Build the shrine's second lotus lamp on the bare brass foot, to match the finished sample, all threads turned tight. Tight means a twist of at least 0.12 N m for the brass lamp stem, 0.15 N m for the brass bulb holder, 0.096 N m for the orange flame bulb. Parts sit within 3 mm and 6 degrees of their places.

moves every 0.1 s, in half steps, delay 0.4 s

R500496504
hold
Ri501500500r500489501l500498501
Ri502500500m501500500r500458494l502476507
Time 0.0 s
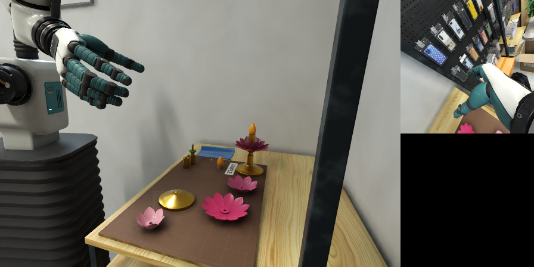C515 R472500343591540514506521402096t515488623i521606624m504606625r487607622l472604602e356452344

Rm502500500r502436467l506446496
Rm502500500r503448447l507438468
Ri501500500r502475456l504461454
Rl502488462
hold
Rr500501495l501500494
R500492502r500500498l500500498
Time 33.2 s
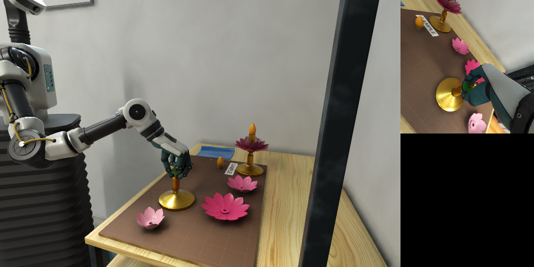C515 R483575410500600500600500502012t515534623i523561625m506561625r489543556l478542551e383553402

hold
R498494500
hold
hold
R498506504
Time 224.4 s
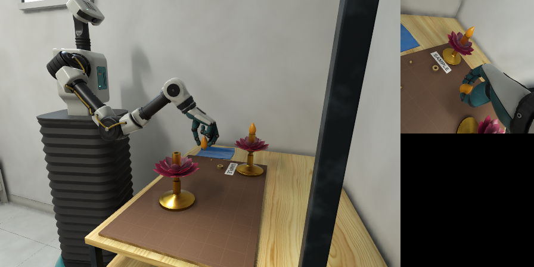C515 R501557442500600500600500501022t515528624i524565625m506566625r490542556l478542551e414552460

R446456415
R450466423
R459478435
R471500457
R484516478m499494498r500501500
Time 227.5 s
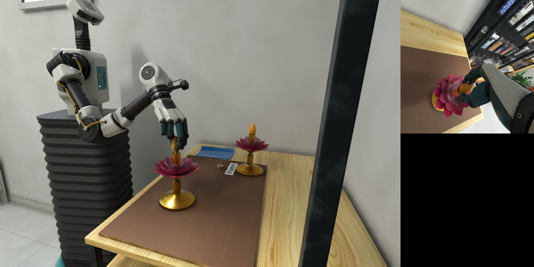C515 R483551410501600500544500410022t515528624i524565625m506565625r490543556l478542551e412550454

R496492502
hold
hold
hold
R498492502500494498500t500505499i500497499m500498499
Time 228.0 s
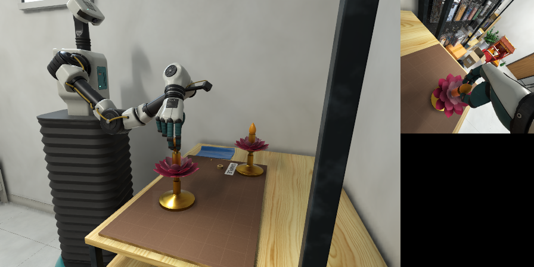C515 R483551410499600500493500400022t515528624i524564625m505565625r490543556l478542551e421544461

R498492502500484498500t500499500i500499500m500499500
R496494502500452500500t500498500i500502500m500502500
R496494502500418500500t500496500i500504500m500504500
R496498502500396500500t500495500i500507500m500507500r500499502l500499501
R498498502500390500500i500506500r500500504l500498505
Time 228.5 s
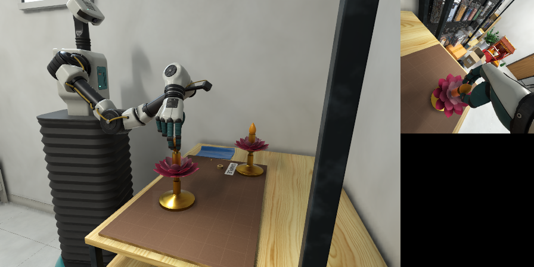C515 R483551410500600500500500400023t515526624i524565625m505565625r490543556l478542551e420545460

R498498502500390500500r500499504l500499504
R498496502502392500500m501501500r500498506l501498504
R498496502502392500500r500498505l501499504
R498496504502392498500r500500503l501499504
R498496504502392498500r500500502
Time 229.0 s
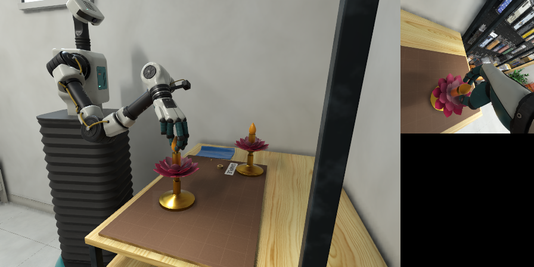C515 R483551410499600499570500428035t515522624i524572625m505572625r490543559l478540554e404550445

R498498502502392498500r500500502
R500496500502392500500l500500501
R502496500504392500500r500499501
R502496502504394500500
R500496502502400498500
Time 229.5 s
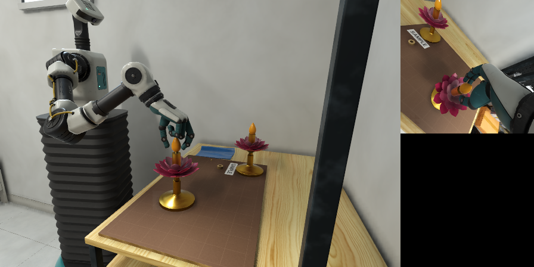C515 R482551410499600499599501510036t515521624i524573625m506572625r490541565l479539559e391539426

R498496504500432498500
R498494504500468498500
hold
hold
R496496502
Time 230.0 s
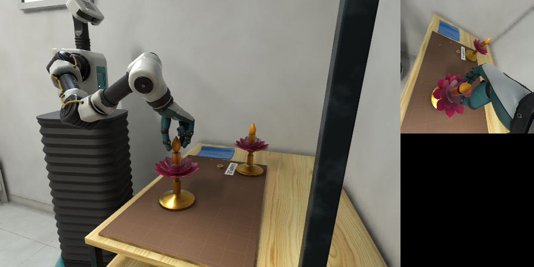C515 R483551410500600500559499581036t515521624i524573625m506572625r490540566l479539559e408528429

Rt500510500i500489500m500489500
Rt500512500i500488500m500488500
Rt500508500i499492500m500493500
Rt500502499i499500499m500500499
Rt501507497i499499498m500499497r500500498l500501498
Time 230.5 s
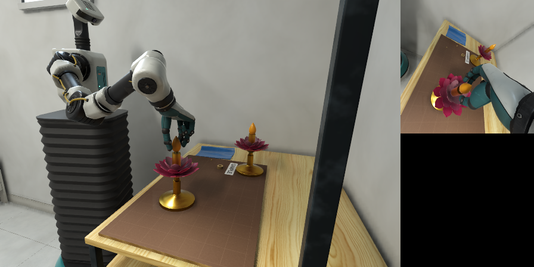C515 R483551410500600500558499581033t515523624i524571625m506570625r490540566l479539559e409528430

Rt501510497i499497498m499497497r500500497l501500497
R498496502500518500500l501501497
R498494502500554500500t501509498i499494499m500494499r500500497l501501497
R496496504500588500500m500495499r500500497
R496496504500606500500l500500498
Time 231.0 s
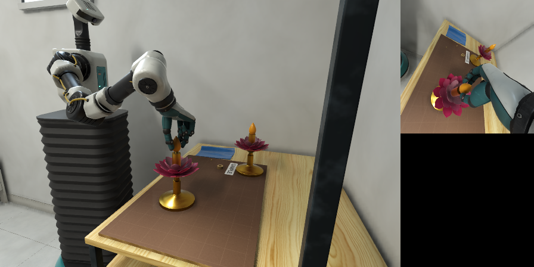C515 R483551410500600500558500581023t515528624i524567625m506566625r490540564l479539558e409528430

R496496504500608500500t500509498r500500497l500500498
R498496504500610500500
R498496506500610500500r500501497l500501498
R500496506500612500500
R500496504500610500500
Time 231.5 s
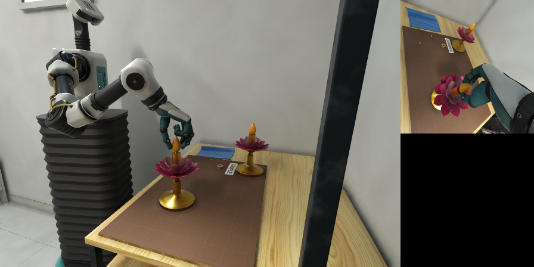C515 R483551410500600500596500527022t515529624i524566625m506565625r491540560l479540554e393537425

R500496504500610500500m500496499r499501499l500501499
R498496504498610500500
R498496504498612502500
R498496504500612504500r500501499
R500496504500612502500
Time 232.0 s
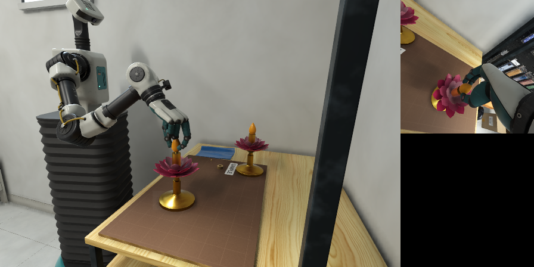C515 R483551410501600501580500440022t514528624i524566625m506565625r490541557l479541552e400549440

R500496504500596502500
R498496504498556502500
hold
hold
hold
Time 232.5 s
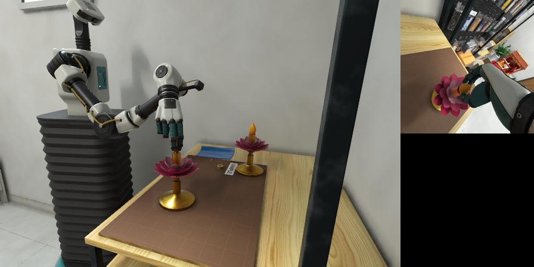C515 R483551410501600500496500400022t514528624i524565625m506565625r490542556l478542551e419546459

hold
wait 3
R498494504500496500500t502506498i499497499m500498499
R498494504500484500500t500501500i500499500m500499500
R498496502502450500500t500498500i500502500m500502500
R496496502502418500500t499496500i500503500m500504500
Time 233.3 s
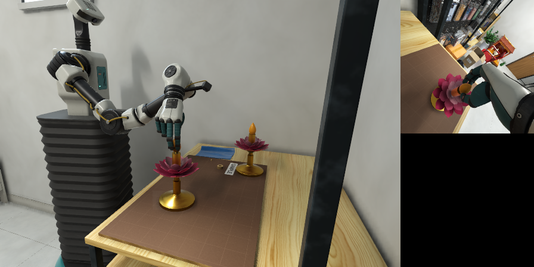C515 R483551410500600500493500400022t514528624i524565625m506565625r490542556l478542551e421545461

R496496502500396500500t500494500i500506500m500507500r500499501l500499501
R496496502500394498500r500497503l500498504
R498496500500392498500t501497500i500503500r500499506l500499503
R498496502500392500500r500499505l501498503
R498496502500392500500l501499504
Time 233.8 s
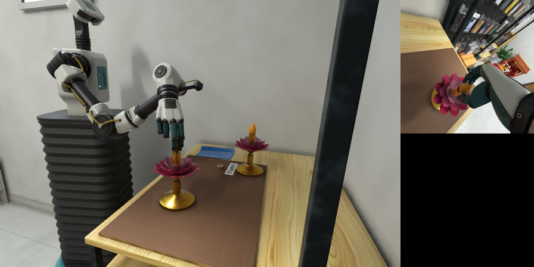C515 R483551410500600500539500408030t514524624i524569625m506569625r490542556l478542551e412550454

R498496504502392500500r500500502
R498494502502392498500r500500502
R498494502504392498500r500500502l500500502
R500494500502392498500r500500502
R500496500502392500500r500500502
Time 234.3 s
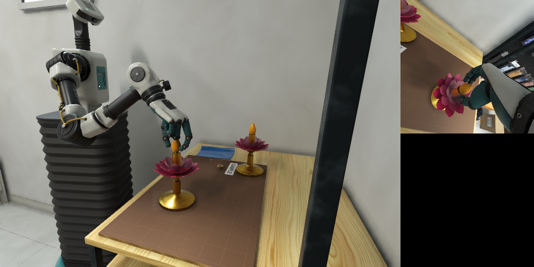C515 R483551410499600499597501475036t515522624i524572625m506573625r490540563l479539557e393545431

R500496500502392500500
R500496502502398500500
R500494504502432498500
R498494506500470498500
hold
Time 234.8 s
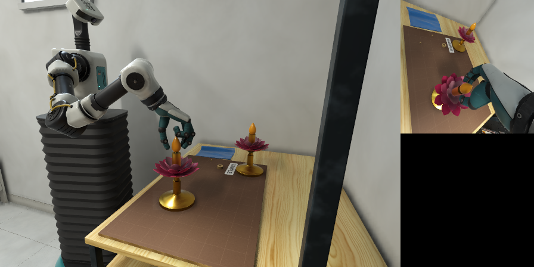C515 R483551410499600500574501567036t515522624i524572625m506573625r490540566l479539559e400533426

hold
hold
hold
Rt500505500i500494500m500494500
Rt500511500i500488500m500488500
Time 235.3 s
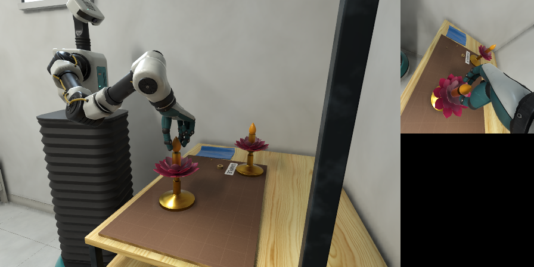C515 R483551410500600500558500581036t515522624i524572625m506573625r490540566l479539559e408528429

Rt500511500
Rt500503499i500499499m500499499
Rt501506498i499500499m500500498r500501498l500501498
Rt501510497i499498498m500498497r500500497l501500497
R498496502500506500500i499496499l501500497
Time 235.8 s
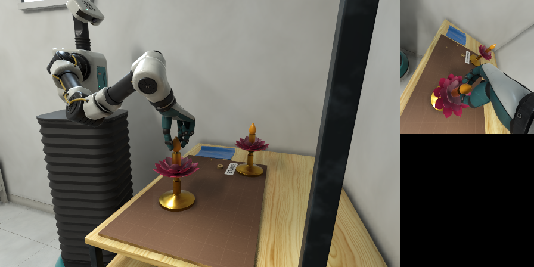C515 R483551410500600500558500581023t515527625i524564626m506565626r490540566l479539559e409528429

R498496502500538500500t501510498i499495499m500495499r500500497l501501498
R498496502500576500500t501509498r500500497l500500498
R496496502500600500500i499494499l500500498
R496498504500608500500r500500497l500500498
R498498504500608500500
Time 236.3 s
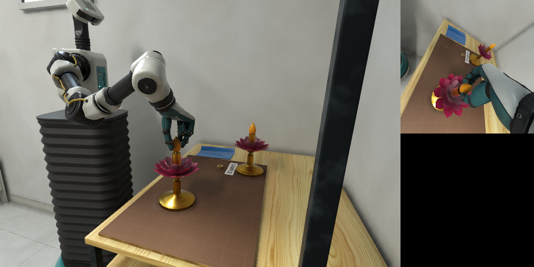C515 R483551410500600500565500576022t515528624i524566625m506566624r490540563l479539556e406530428

R498498504500610500500m500495498r500501497l500501498
R498498504500612500500
R498498504500612500500
R498498502500612500500r499501498l500501498
R498498502498610502500
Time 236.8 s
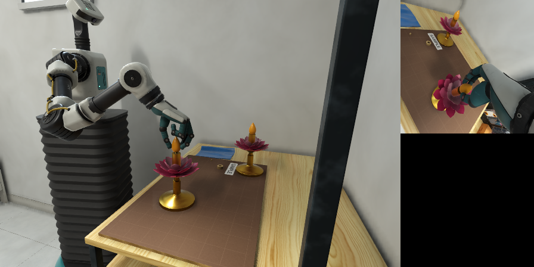C515 R483551410500600500600500498022t515529624i524565625m506566625r490540559l479540553e391541426

R498498504498610502500
R498498504500612502500r500502499
R498498502500610502500
R498498502500604504500
R498496504498574504500
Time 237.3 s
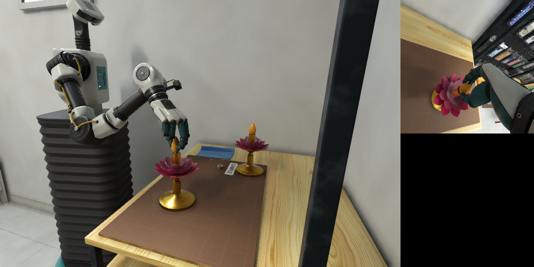C515 R483551410501600500559500419022t515528624i524565625m506565625r490541556l478541551e406551448

hold
hold
R496496502500500500500
hold
hold
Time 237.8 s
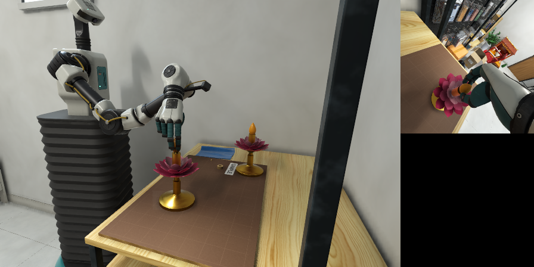C515 R483551410500600500493500400022t515528624i524565625m506565625r490543556l478541551e421545460

R498496504500494500500t500505499i500497499m500498500
R496496504500482500500t500501500i500499500m500499500
R496498502500450500500t500498500i500502500m500502500
R496498502500418500500t500496500i500504500m500504500
R498498500500398500500t500494500i500506500m500506500r500499502l500499501
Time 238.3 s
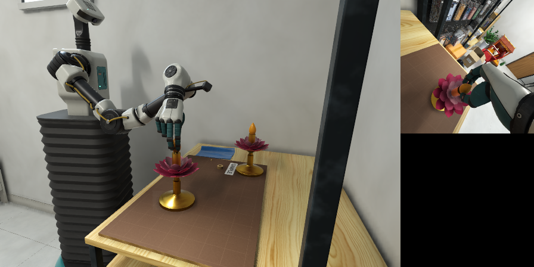C515 R483551410500600500494500400022t515528624i524565625m506565625r490543556l478541551e421545460

R498496500500392498500t500495500i499506500m500505500r500498504l500499503
R498494502500392498500i499503500l501498507
R498494504502390500500i500501500r500499506
R500494504502390500500l500500503
R500494502502390500500r500500504l500500502
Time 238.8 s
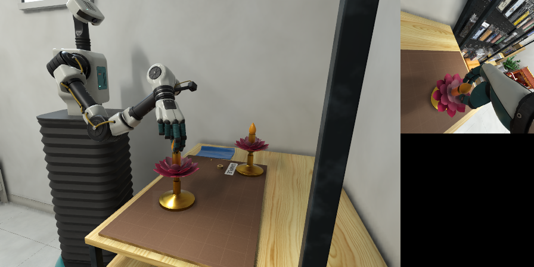C515 R483552410500600500562500421035t515522624i524573626m506571625r490541558l478540553e408551450

R498494502502390498500l500500502
R498494502502392498500r500500502
R500494502502394498500r500500502
R500494500502392498500
R500494500502392498500r500499501
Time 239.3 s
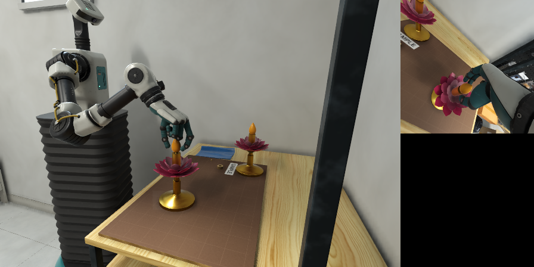C515 R483552410498600499600501493036t515521624i524573626m506572625r490541564l478539558e392542428

R500494502502400498500
R500494504502432500500
R498494506500468500500
hold
hold
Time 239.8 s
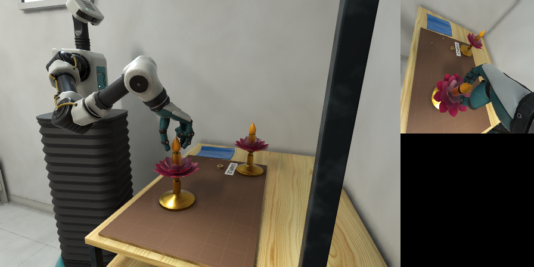C515 R483552410500600500569500572036t515521624i524573626m506572625r490540566l478539559e404531428

hold
hold
R500498502t500504500i500494499m500496500
R500496502500500500500t500511500i500487499m500489500
R498496502t500511500i500489500m500489500
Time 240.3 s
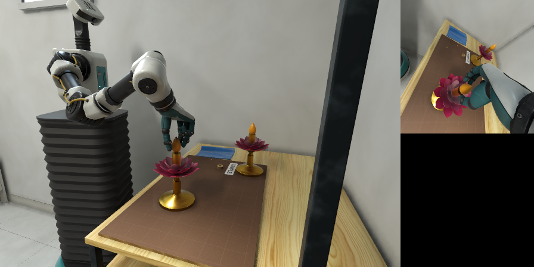C515 R483551410500600500558500581036t515521624i524573626m506572625r490540566l478539559e409528430

Rt500502500i499500500m500499500
Rt500504498i499500499m500501499r500501498l500500499
Rt501506497i499499498r500500497l501500497
R496496504500504500500t501505499m500499499
R498496504500536500500t501506499i499495499m500496499r500500497
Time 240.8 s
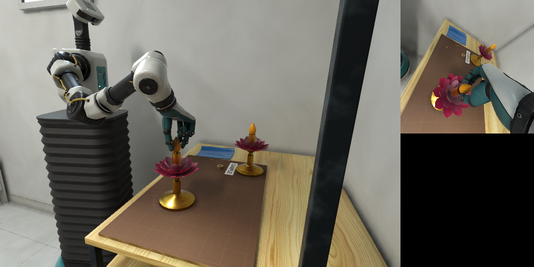C515 R483551410500600500558500581023t515527625i524565626m506565626r490540566l478539559e409528430

R498496504500574500500r500500497l501500498
R496496502500600500500l500500498
R496496504500608498500t501508498r500500497l500500498
R496496504500610498500t501509498i500494499m500496499l500500498
R498498504500610500500t501509498m500495498r500501497l500501498
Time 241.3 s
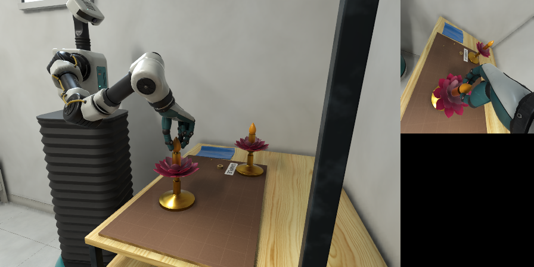C515 R483551410499600500575501566023t515528624i524566625m506565625r490540562l479539556e402532427

R500498504500610500500l500501498
R500498504500610500500l500501498
R498498504498612500500r499501498
R498498504500612502500
R498498504500612502500
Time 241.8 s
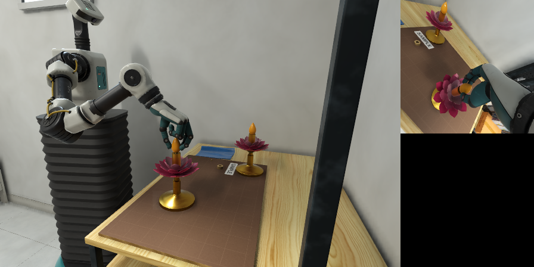C515 R483551410500600501598500482022t515528624i524565625m506566625r490541558l479540553e392543429

R498498504500612502500r500502499l500501499
R498498504498612504500
R500498504498608504500
R500496504498578504500
R498496504t503510498
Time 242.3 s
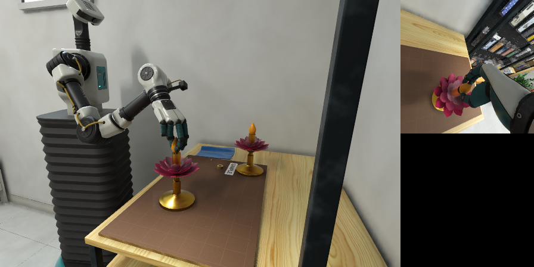C515 R483552410502600501544500410022t515528624i525565625m506565625r490542556l478541551e409551452

R496496502500510502500
Rt503507499i499497499m500498500
R498496504
R500498504500496500500t501504499i499498500m500499500
R498498504500492500500t500501500i500499500m500499500
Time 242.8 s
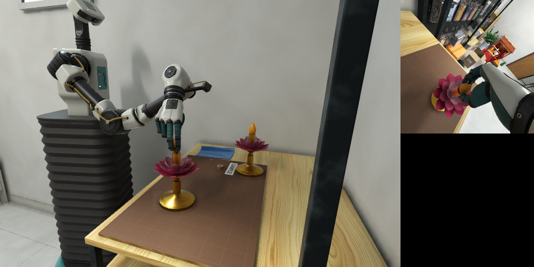C515 R483552410500600500492500400022t515528624i524565625m506565625r490543556l478542551e420545460

R498498502500474500500t500498500i500501500m500501499
R498498502500440500500t500496500i500503500m500504500
R498498502500410500500t500494500i500506500m500506500r500499501l500499501
R496496502500396500500i500506500m500506500r500499502
R496494502500392500500t500497500i500504500r500498506l500499504
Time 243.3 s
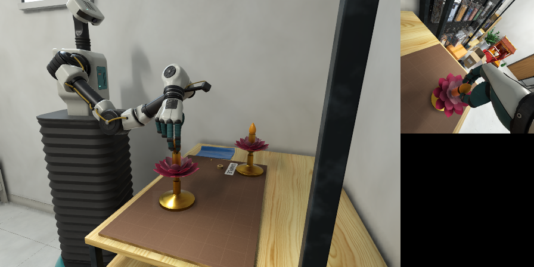C515 R483552410500600500504500400025t516526624i524567626m506566625r490543556l478542551e419546460

R498494502500392500500m500501500r500499504l501499504
R498494502500392498500r500497505l501499506
R498496502502390498500r500498503
R498496502502390500500r500499503l500499504
R498494502502392500500r500500502l500500502
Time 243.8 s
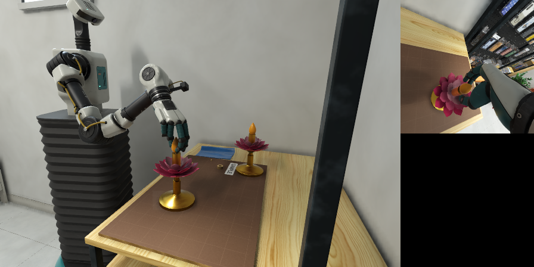C515 R483552410499600499579500438036t516521624i524573626m506572625r490541561l478540555e403551444

R500494502502394498500
R500494500502394498500r500501501
R500494500502392500500r500501501
R500494500502394500500r500501501
R500494504502406500500
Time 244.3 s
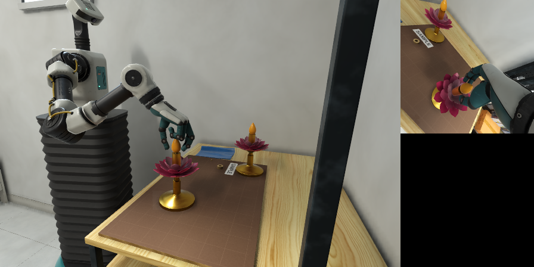C515 R483552410499600499597501524036t515521624i524573626m506572625r490539565l478539559e391539426

R500494506502442498500
R498494504
R494496502498496500500
hold
hold
